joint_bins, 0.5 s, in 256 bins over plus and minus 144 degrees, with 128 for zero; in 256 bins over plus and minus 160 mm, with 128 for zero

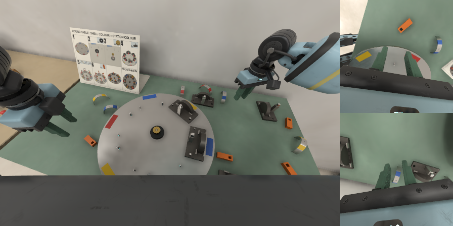R joints 111 52 -82 95 -92 95 28, 533 -311 953, 0 0 -100, -25 97 0, 27. L joints 133 74 -94 134 101 -95 -27, 353 313 1008, 1 0 -100, 100 4 1, 40. Torso joints 416. Base. Head 0 54. Camera 182 0 1313, 59 0 -81, 0 -100 0

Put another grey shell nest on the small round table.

126 134 129 118 126 126 125 62 128 128 128 128 128 128 128 93 128 128 128 128 128 128
